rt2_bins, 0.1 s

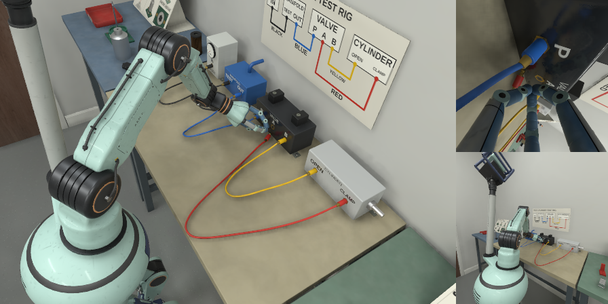R 584 200 51, 72 -49 -49, 28 -44 85, 1, tips 0 -8 147, 6 4 148, -9 5 147. Base. Camera 45 -589 924, 31 61 -73, 90 -43 2

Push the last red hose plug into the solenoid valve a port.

0 128 127 128 136 128 132 201 128 127 128 128 128 128 128 128 128 128 128 128
